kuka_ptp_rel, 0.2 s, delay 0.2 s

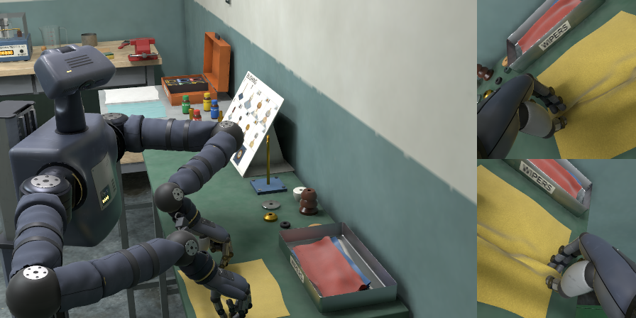R joints 82 73 -92 126 60 -54 44, 474 -243 17, -2 3 -100, 94 33 -1, 8, tips 15 32 125, 24 55 126, 6 56 126, -10 40 66, -21 39 59. L joints 90 4 -100 116 57 -104 131, 407 -51 16, 1 -4 -100, -95 -32 1, 8, tips 15 -33 125, 24 -55 126, 6 -58 126, -10 -40 66, -21 -39 60. Torso joints 616. Base. Camera 660 -1355 843, -13 92 -37, 99 13 -2

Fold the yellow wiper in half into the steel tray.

R: PTP_REL {A1 -0.01, A2 -0.02, A3 -0.01, A4 -0.07, A5 0.04, A6 0.04, A7 -0.05}
R: GRIP(0.0)
R: SET_thumb({thumb_x -0.9, thumb_y 3.5, thumb_z -0.6})
R: SET_index({index_x 0.1, index_y -1.8, index_z -0.8})
R: SET_middle({middle_x 0.1, middle_y -2.4, middle_z -1.0})
L: PTP_REL {A1 0.00, A2 -0.01, A3 -0.01, A4 -0.07, A5 0.00, A6 0.04, A7 -0.05}
L: GRIP(0.0)
L: SET_thumb({thumb_x -0.9, thumb_y -3.4, thumb_z -0.6})
L: SET_index({index_x 0.2, index_y 1.3, index_z -0.7})
L: SET_middle({middle_x 0.1, middle_y 3.1, middle_z 0.1})
